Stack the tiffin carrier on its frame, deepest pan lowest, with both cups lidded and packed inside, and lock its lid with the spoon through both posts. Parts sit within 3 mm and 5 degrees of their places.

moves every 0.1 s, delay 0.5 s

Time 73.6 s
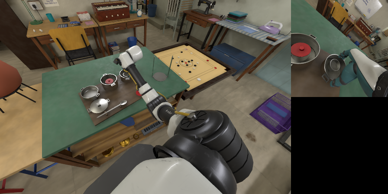C552 R467623405498600504450495586080t515499625i524593626m506596626r490540566l479539559e517612319

R529502456497509499500t500509500i500487500m500487500
R521501467498506499500t500510500i500493500m500494500
R512500480499504500500t500505499i500495499m500495499
R505500491499502500500t501506499i499494499m500495499
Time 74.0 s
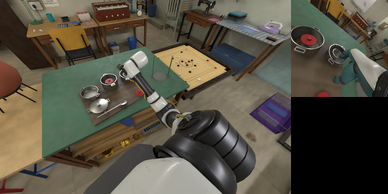C552 R479624388499600503461497592054t515512625i524581626m506581626r490540566l479539559e534619310

Rt500503500i500498500m500498500
Rt501508498i500496499m500497499r500500499l500500499
Rt500501500i500502500m500501500r500500501l500500501
Ri500502500r500500501l500500501
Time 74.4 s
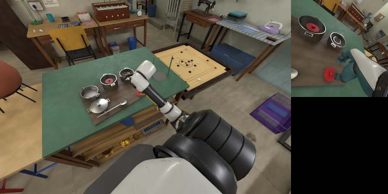C552 R489626373500600501472499596030t515524625i524568626m506569626r490540566l479539559e548620304

hold
hold
hold
hold
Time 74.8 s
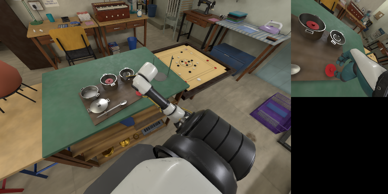C552 R490626372500600500473500596019t516530623i524563625m506565625r490540565l479539559e549619304

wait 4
R498498499
hold
hold
hold
R499512499
R499525499
